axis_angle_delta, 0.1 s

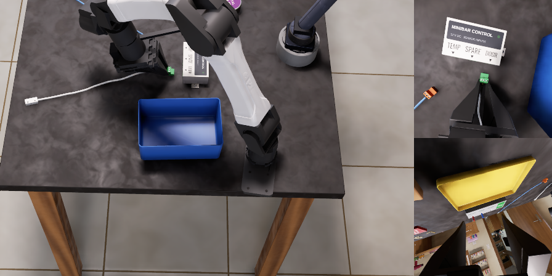R 315 -346 119, 59 39 -71, -34 91 22, 75. L 305 129 25, -31 -6 -95, -13 99 -2, 14. Camera 172 1020 1308, 1 -49 -87, -99 -13 6

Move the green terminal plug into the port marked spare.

right position: 0.0 0.0 0.0
left position: 3.8 -0.4 1.6; rotation: -0.28 -0.95 0.13 9.5; gripper: 0.4
